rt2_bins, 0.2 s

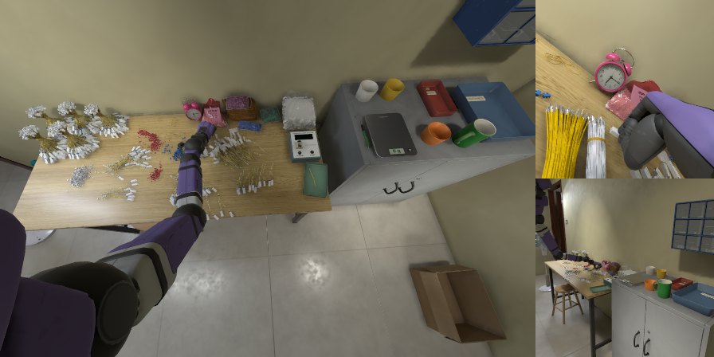R -65 644 16, 3 33 -94, 10 94 33, 0, tips 22 45 80, 18 51 120, 6 37 88, -9 32 78, -19 32 71. Base. Camera 204 56 813, 3 36 -93, 100 -8 0

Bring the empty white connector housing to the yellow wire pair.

0 128 127 131 128 128 128 254 128 128 128 128 128 128 128 128 128 128 128 128 128 128 128 128 128 128
